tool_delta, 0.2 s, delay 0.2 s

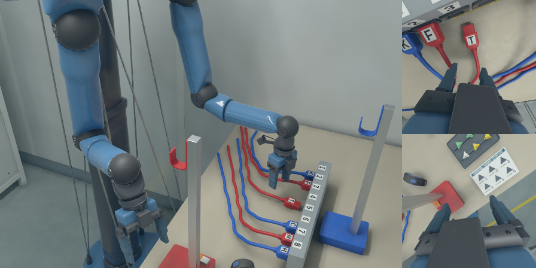R -129 860 757, 21 94 -26, -77 0 -63, 94. L 282 972 1157, 0 100 0, -78 0 -63, 54. Base. Camera 1051, 1 56 83, 100 -1 0

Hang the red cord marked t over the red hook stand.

R500500500 L438502507500500534500 B500500500
